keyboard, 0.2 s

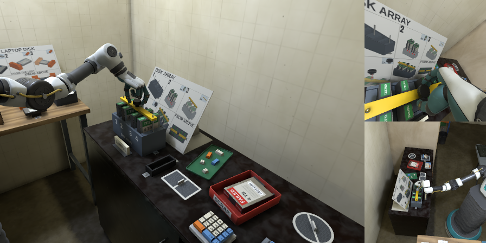R -176 441 962, 0 100 0, 100 0 -3, 41, tips 15 19 124, 24 75 125, 6 75 125, -9 40 63, -21 39 59. Base. Camera 638, 3 48 87, 100 -6 0

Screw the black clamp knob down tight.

> s1 q18 ring 0 0 1
